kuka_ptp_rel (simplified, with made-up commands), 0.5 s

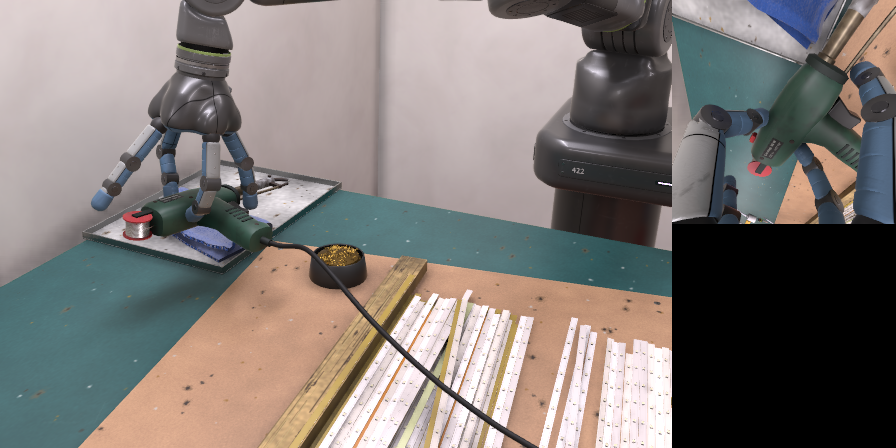R joints 9 71 -68 48 -114 -75 64, 616 -387 110, 19 -12 -97, 46 89 -2, 40, tips 0 -30 145, 90 0 145, 0 26 146, -99 0 141. Camera 1301 165 472, -81 -42 -41, -46 89 -1

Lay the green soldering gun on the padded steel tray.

PTP_REL {A1 5.45, A2 -1.85, A3 0.50, A4 4.93, A5 -2.05, A6 -0.72, A7 -2.58}
GRIP(25.8)
